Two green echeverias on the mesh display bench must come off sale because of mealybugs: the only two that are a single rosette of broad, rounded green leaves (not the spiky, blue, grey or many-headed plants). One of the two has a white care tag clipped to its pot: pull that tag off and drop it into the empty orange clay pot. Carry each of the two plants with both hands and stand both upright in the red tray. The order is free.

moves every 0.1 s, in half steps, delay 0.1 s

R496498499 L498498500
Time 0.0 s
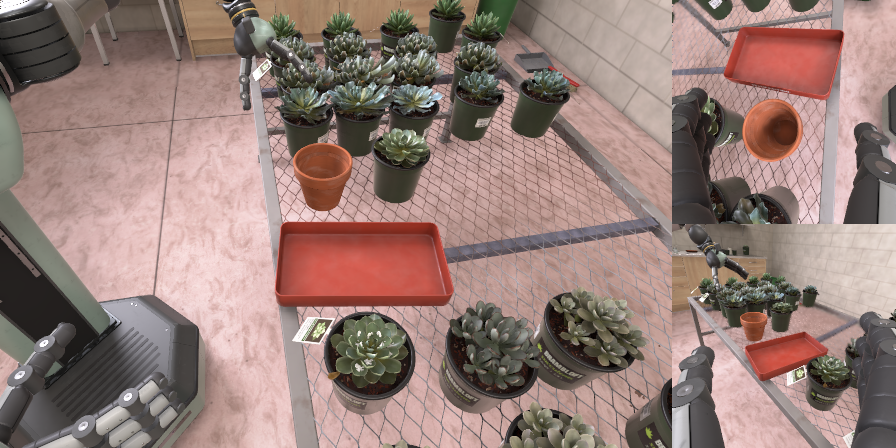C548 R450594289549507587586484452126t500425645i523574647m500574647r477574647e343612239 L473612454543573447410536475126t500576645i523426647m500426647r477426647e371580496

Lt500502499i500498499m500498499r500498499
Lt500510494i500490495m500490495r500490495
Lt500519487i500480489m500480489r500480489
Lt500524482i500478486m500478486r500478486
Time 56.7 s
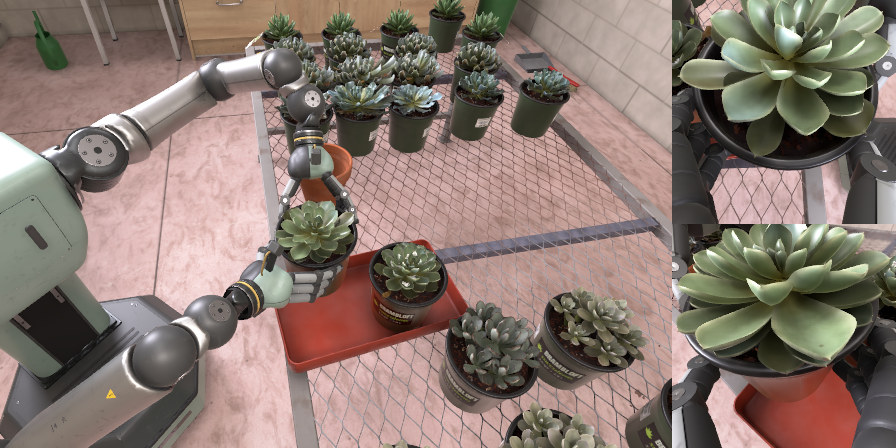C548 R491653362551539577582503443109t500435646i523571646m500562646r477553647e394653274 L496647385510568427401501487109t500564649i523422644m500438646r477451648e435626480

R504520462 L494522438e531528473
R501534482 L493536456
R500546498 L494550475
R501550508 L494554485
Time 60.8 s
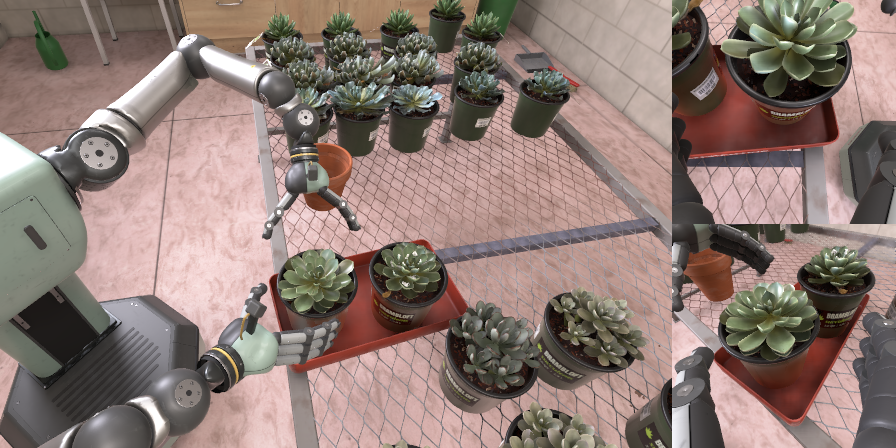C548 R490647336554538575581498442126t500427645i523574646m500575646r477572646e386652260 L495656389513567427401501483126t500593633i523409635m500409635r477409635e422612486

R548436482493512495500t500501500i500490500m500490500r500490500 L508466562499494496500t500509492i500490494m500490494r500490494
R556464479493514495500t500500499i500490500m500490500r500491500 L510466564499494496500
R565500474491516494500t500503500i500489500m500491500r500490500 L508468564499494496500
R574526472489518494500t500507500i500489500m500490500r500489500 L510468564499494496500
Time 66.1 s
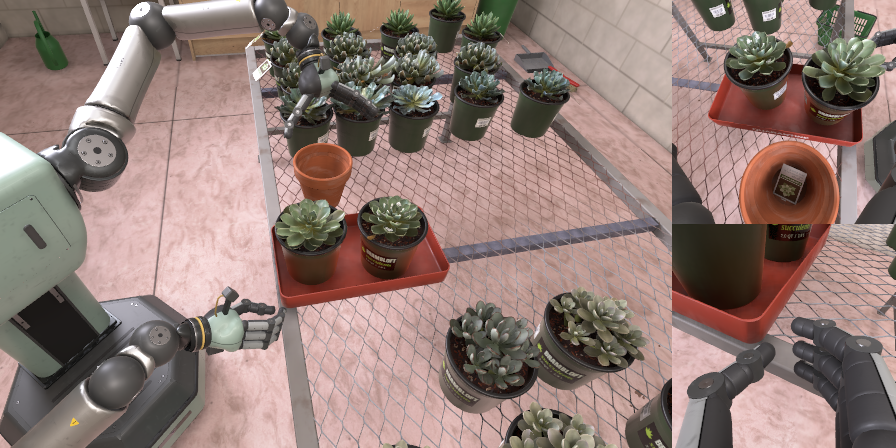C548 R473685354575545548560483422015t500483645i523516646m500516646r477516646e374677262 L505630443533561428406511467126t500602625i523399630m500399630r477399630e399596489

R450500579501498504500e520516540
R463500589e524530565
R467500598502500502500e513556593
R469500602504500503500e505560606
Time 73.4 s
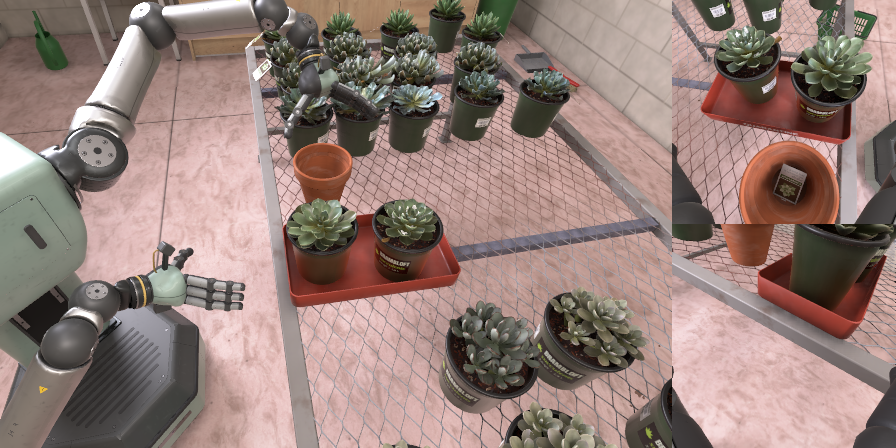C548 R445676374571541557569478431126t500398625i523602629m500602629r477600630e369693276 L505630443533561428406511466126t500602625i523399630m500399630r477399630e399596489

hold
hold
hold
hold
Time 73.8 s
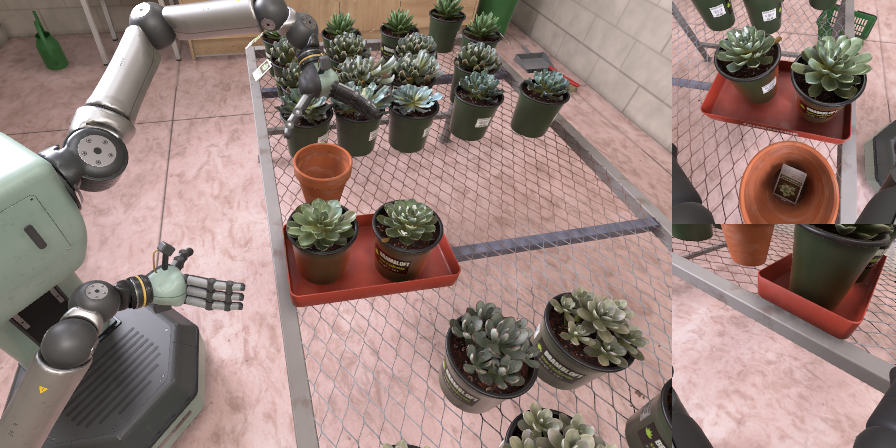C548 R445676374571541557569478431126t500398625i523602629m500602629r477600630e369693276 L505630443533561428406511466126t500602625i523399630m500399630r477399630e399596489

done
